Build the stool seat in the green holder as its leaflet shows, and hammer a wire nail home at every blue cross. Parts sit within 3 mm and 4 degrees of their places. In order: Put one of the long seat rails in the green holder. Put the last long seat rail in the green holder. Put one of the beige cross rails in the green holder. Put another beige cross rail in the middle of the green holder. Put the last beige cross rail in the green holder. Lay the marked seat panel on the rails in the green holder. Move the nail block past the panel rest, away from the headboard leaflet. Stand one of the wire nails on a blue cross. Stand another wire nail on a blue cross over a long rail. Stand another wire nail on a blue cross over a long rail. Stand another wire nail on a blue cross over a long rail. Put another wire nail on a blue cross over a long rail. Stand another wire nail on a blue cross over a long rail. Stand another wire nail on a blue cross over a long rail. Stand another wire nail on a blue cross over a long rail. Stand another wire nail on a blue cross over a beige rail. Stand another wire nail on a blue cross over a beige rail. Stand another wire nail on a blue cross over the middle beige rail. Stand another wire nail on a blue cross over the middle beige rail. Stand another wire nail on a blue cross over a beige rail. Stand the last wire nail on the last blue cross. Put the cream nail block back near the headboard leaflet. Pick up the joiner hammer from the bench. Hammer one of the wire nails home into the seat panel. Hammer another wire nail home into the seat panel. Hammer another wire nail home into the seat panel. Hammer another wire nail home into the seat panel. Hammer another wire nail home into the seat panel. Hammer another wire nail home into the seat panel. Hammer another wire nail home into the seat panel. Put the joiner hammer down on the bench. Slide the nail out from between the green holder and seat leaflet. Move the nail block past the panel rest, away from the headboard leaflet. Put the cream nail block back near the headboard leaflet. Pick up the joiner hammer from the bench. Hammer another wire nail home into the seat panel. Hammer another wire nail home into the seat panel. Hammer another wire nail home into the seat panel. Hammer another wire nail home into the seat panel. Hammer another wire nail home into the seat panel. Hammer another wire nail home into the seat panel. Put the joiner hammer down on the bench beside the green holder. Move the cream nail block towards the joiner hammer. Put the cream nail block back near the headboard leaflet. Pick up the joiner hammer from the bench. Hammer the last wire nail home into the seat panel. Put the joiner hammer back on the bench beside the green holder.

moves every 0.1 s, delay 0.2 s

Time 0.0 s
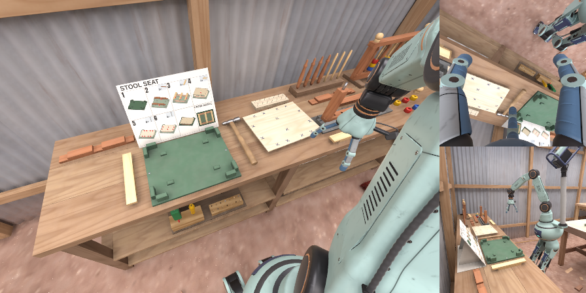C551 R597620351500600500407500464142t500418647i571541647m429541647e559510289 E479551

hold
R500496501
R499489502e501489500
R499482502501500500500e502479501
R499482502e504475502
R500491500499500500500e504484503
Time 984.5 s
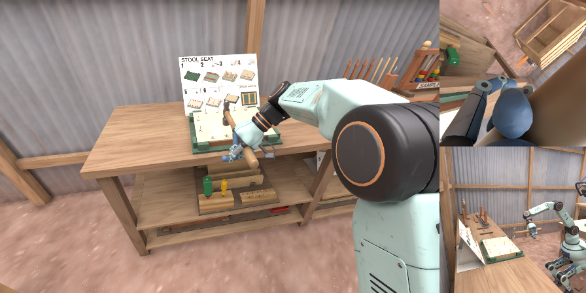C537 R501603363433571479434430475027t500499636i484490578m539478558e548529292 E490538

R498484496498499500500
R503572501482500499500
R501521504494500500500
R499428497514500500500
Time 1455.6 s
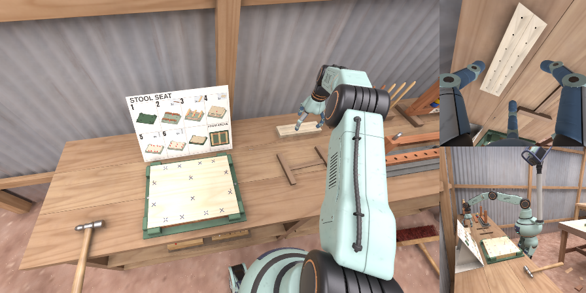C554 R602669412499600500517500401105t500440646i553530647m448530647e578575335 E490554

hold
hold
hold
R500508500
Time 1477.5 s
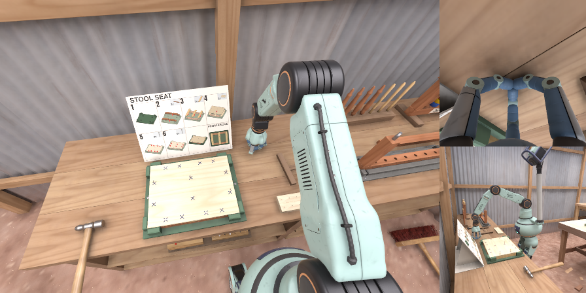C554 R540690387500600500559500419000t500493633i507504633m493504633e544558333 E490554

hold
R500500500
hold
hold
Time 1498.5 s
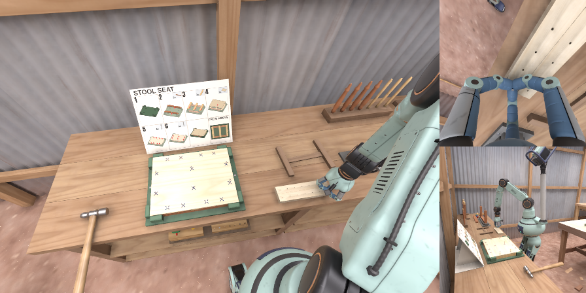C554 R610684332500600500483500599000t500493632i506503633m493503633e591539311 E490554

Rt500517485i477488475m523487475
Ri477488475
R500498500t500517485i476487474m524487475
R500496500
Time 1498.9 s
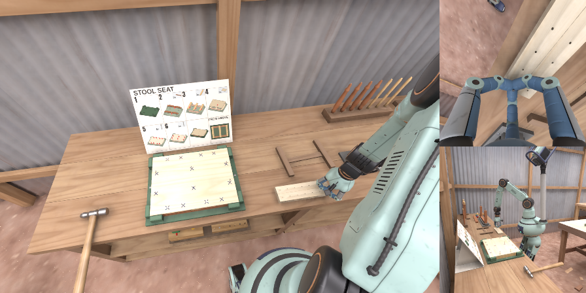C554 R610684332500600500483500599000t500494631i506502632m494503632e591539311 E490554

R500495500
R500496500
R500498500
R500499500m524488475
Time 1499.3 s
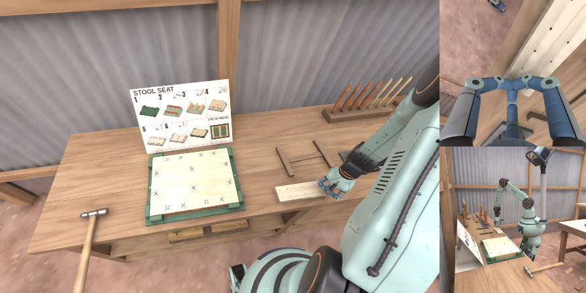C554 R611683332500600500483500599000t500494632i506502632m494503632e590538310 E490554

hold
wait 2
R500502500
R500503500
R500503500m524488476
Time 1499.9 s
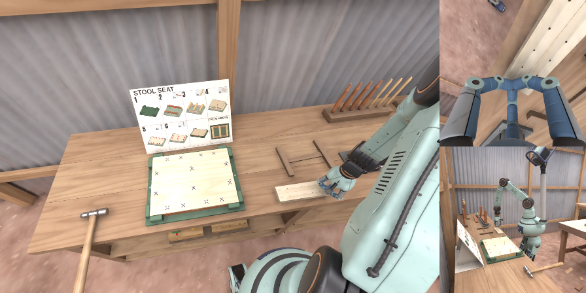C554 R611682332500600500483500599000t500494632i506502632m494503632e590537310 E490554

R500503500
R500503500
R500502500i476487473
R500501500
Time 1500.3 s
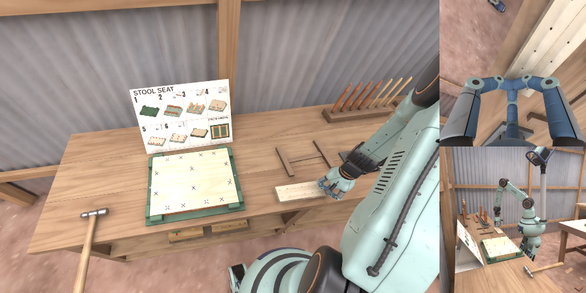C554 R610683332500600500483500599000t500494632i506502632m494503632e591538311 E490554

hold
hold
Rt500509493i486492488m513493490
Rt500501500i499500500m501500500
Rt500498500i502501500m498501500
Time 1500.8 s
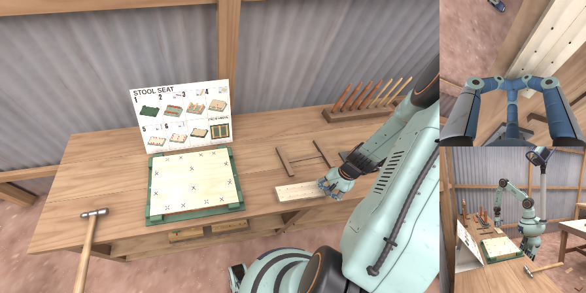C554 R610684332500600500483500599000t500494632i506502632m494503632e591539311 E490554

Rt500495500i504502500m496502500
Rt500492499i506504499m495503499
Rt500493500i505504500m495504500
Ri503503500m497503500
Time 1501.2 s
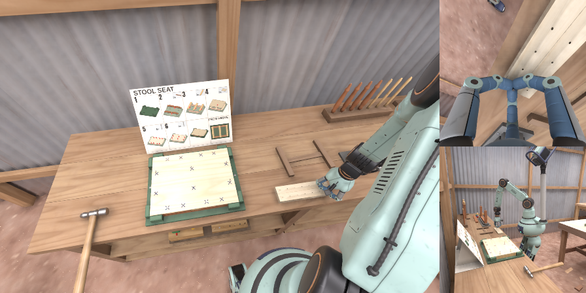C554 R610684332500600500483500599003t500491632i509504632m491504632e591539311 E490554

Rt500499501i501501501
hold
R500500501
Rt500505500i495498500m504498500
hold
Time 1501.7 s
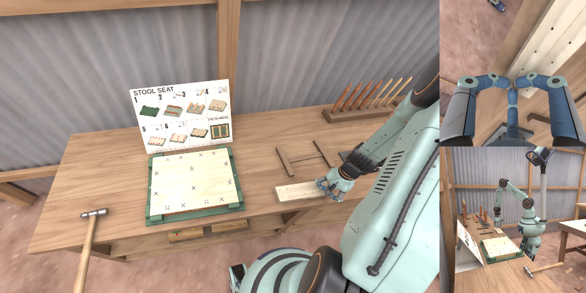C554 R610684332500600500483500599013t500486632i512507633m487507632e591539311 E490554

Rt500505500i495498500m504498500
Rt500505500i495497500m504497500
Rt500504500i496497500m504497500
Rt500504500i496497500m504497500
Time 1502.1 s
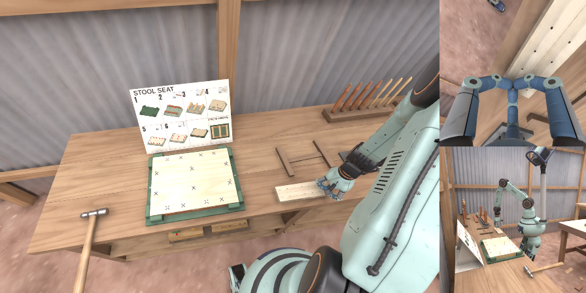C554 R610684332500600500483500599003t500491632i508505633m491505632e591539311 E490554

Rt500501499i498499498m502499498
Rt500502498i496498496m504498496
hold
hold
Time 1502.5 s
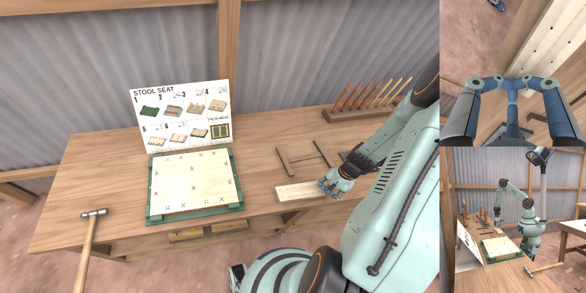C554 R610684332500600500483500599000t500493633i506503634m492504634e591539311 E490554

hold
Rt500506495i491495492m509495492
Rt500512490i483491483m517490484
Rt500518484i477487474m523487474
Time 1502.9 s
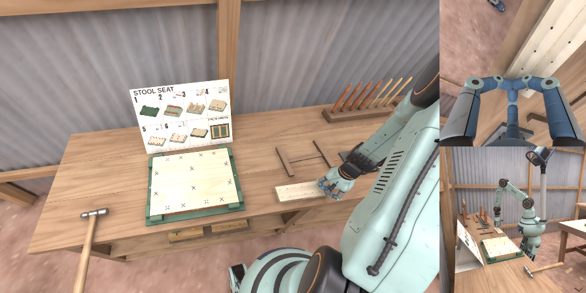C554 R610684332500600500483500599000t500493632i506503633m492504633e591539311 E490554

Rm523487476
R500498500
R500497500
R500496500
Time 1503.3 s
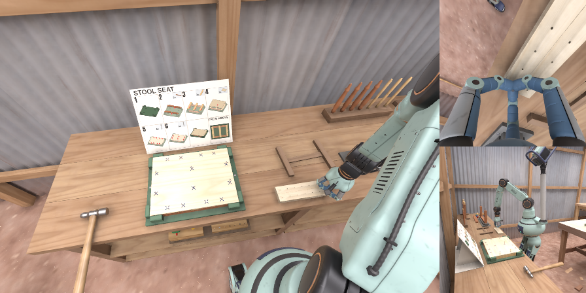C554 R610684332500600500483500599000t500494631i505503632m493504632e591539311 E490554

R500496500
R500497500
hold
hold
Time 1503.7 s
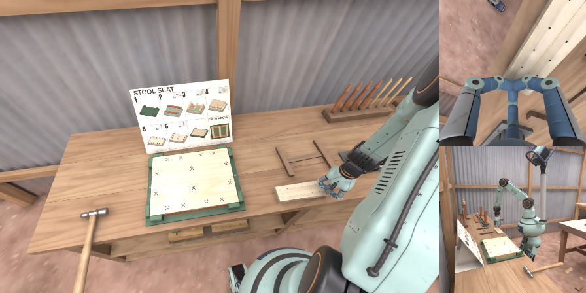C554 R611682332500600500483500599000t500494631i505503632m493504632e590538310 E490554

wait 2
R500494500
R500487500
R500481499
R500477500
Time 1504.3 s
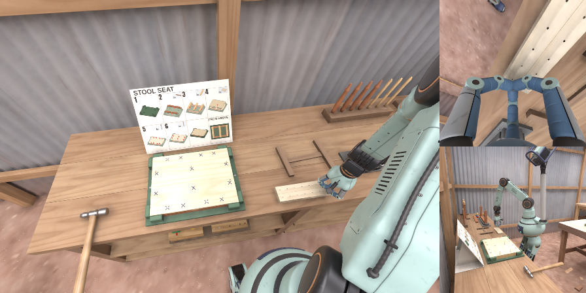C554 R610681332500600500483500599000t500494631i505503632m493504632e590537310 E490554

R500479500
R500483500
R500490500
hold
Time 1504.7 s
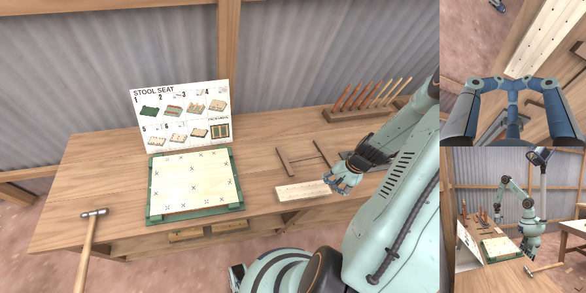C554 R611671332500600500483500599000t500494631i505503632m493504632e586530305 E490554

Rm523487475
Ri478486475
hold
B500503500
B500509500
B500516499
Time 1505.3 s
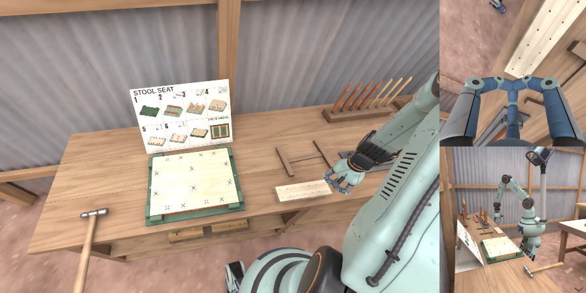C554 R611669332500600500483500599000t500494631i505503632m493504632e585528303 E490554

B500522499
B500527499
B500531499
B500533499
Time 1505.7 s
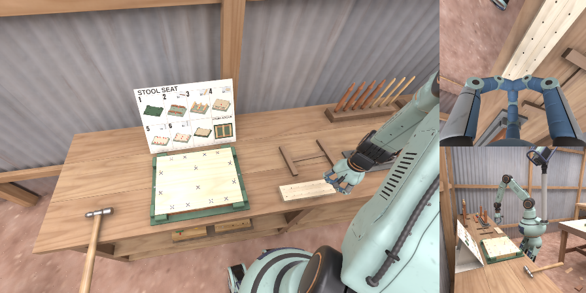C554 R610670332500600500483500599000t500494631i505503632m493504632e585528303 E490554

B501534499
B501534499
B500532499
B500529499
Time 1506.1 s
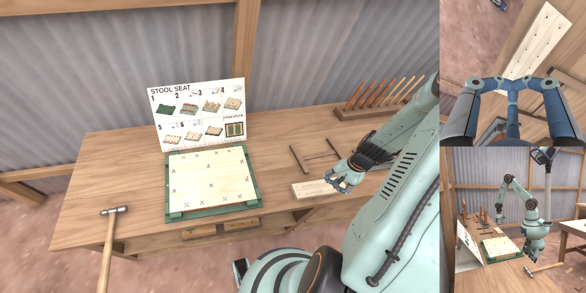C554 R610669332500600500483500599000t500494631i505503632m493504632e585528304 E490554

B500526499
B500521499
B500515499
B500509500
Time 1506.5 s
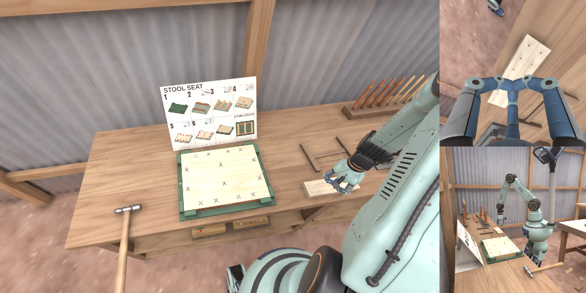C554 R611669332500600500483500599000t500494631i505503632m493504632e584528303 E490554

hold
hold
hold
hold
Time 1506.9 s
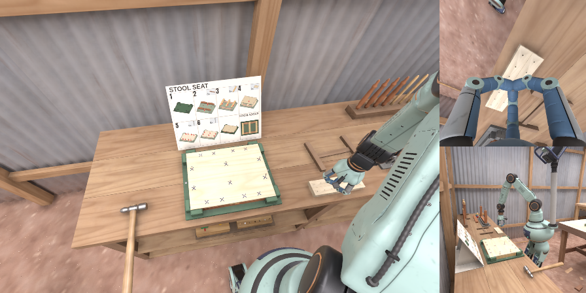C554 R611669332500600500483500599000t500494631i505503632m493504632e586528304 E490554

Ri478486476
hold
hold
R499489500
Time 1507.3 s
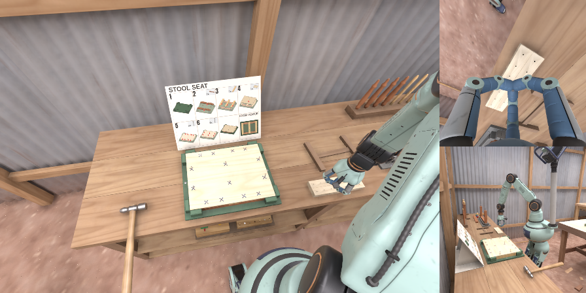C554 R611669332500600500483500599000t500494631i505503632m493504632e586528303 E490554

R497477501500497500500
R488471506500489500500
R478473511500480500500
R469483515500473500500i478487475
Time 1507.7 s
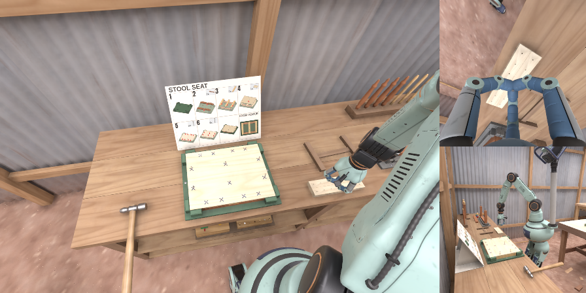C554 R610665332500600500481500598000t500494631i505503632m493504632e583525301 E490554

R464494518500469500500
R463500518499467500500
R463500518500466501500
R462500519500466501500
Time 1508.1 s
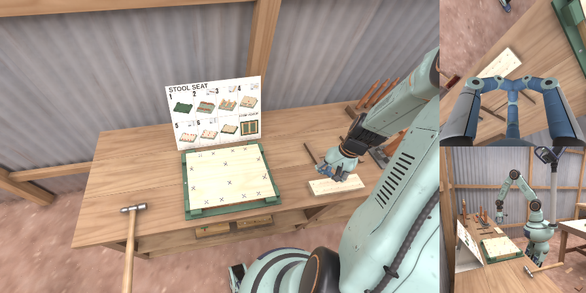C554 R597657338501600500446500584000t500495631i505503632m493504632e573520299 E490554

R462500519500466501500
R462500518500466501500
R462500518500467501500
R462500518500467500500
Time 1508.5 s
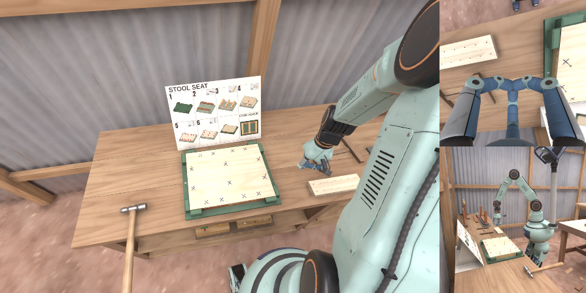C554 R581657346500600500411500546000t500495631i505503632m493504632e565521303 E490554

R462500518501466500500
R462500518501467501500
R462500519500467501500
R462501518500466501500
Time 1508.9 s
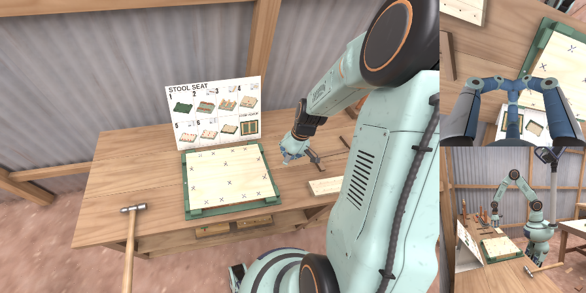C554 R566657353501600499400501503000t500495631i505503632m493504632e556522306 E490554

R462500518500466501500
R463500518500467501500
R463500519500467500500
R462500518500466500500
